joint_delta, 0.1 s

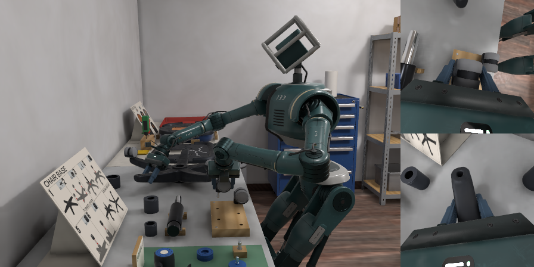R joints 67 28 -78 63 -101 38 -12, 675 -112 806, 52 45 -72, 66 -75 1, 42. L joints 45 61 -52 113 -81 75 -58, 388 181 858, -8 -56 -82, -99 15 -1, 56. Torso joints 342. Base. Camera 647 1492 1326, -13 -97 -20, -99 14 -3

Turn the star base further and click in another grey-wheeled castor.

R491503509528553525401490 L558471514519510539589490 B500500500
